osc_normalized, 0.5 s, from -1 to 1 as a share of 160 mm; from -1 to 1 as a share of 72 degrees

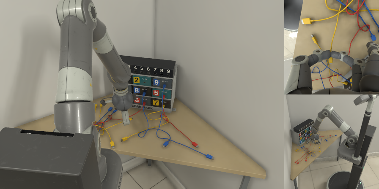R 568 -32 71, 3 -5 -100, 95 32 2, 0, tips 0 -13 157, 30 109 169, 0 7 159, -30 109 169. Base. Camera -419 -239 955, 80 10 -59, 12 -99 -1

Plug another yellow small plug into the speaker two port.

[0.033, -0.241, 0.282, 0.003, 0.001, 0.189, 1.00, 0.000, 0.008, -0.002, 0.000, -0.065, 0.035, 0.000, -0.009, -0.008, 0.000, -0.065, 0.035, 0.000, 0.000, 0.000]
